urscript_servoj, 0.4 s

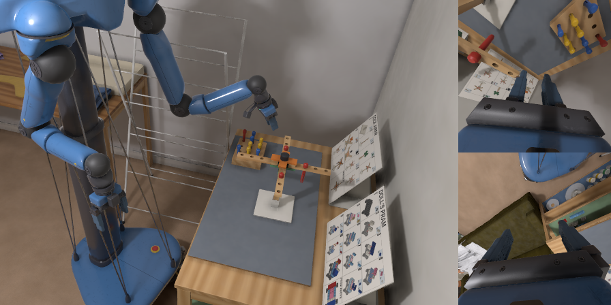R joints 8 -40 136 0 -88 0, 225 -235 973, 14 -2 -99, 14 99 0, 94. L joints 23 12 108 -11 -97 23, 519 445 1079, 29 32 -90, -76 65 -1, 33. Torso joints 835. Base. Camera 927 -877 2004, -32 71 -63, 88 46 7
servoj([0.1372, -0.6970, 2.3751, -0.0014, -1.5402, 0.0042]) # right
rq_move(0) # right
servoj([0.3952, 0.2109, 1.8894, -0.1900, -1.6843, 0.4069]) # left
rq_move(167) # left
set_torso([0.835])
set_base([0.000, 0.000, 0.0000])

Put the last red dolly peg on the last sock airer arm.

servoj([0.1356, -0.6973, 2.3750, -0.0021, -1.5395, 0.0058]) # right
servoj([0.5895, 0.0611, 1.9381, -0.1502, -1.5224, 0.3062]) # left
